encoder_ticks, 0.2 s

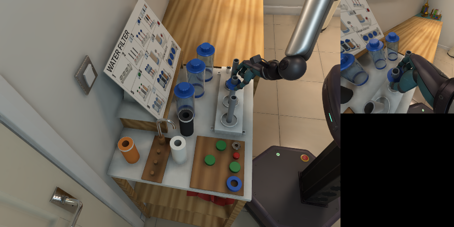R joints 61 59 56 142 40 -74 4, 427 -100 160, 52 15 -84, 26 -97 -1, 28, tips 15 17 124, 15 75 125, 6 45 63, -10 43 56, -22 42 51. Torso joints 799. Base. Camera 484 546 868, 19 -54 -82, -98 -20 -9
2741,2720,2682,3662,2504,1208,2094,28,15,17,124,15,75,125,6,45,63,-10,43,56,-22,42,51,799,0,0,2048

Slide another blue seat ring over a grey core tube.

2698,2823,2590,3628,2402,1159,2132,12,16,39,120,17,53,120,6,44,63,-10,44,56,-21,42,51,799,0,0,2048
